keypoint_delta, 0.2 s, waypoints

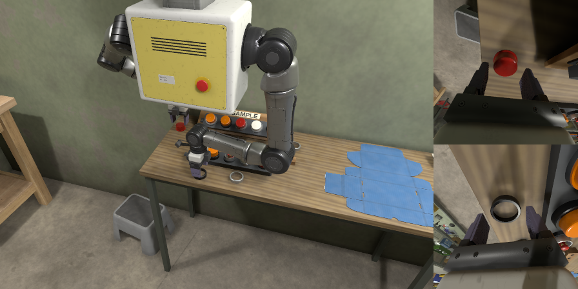R -83 872 974, 0 100 0, 32 0 95, 71. L -200 861 1331, 0 100 0, 95 0 -32, 61. Base. Camera 914, -1 61 79, 100 1 0

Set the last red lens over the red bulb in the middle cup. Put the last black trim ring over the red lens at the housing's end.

R500504500499501499500501499 L501504500498500501499499502 B500500500
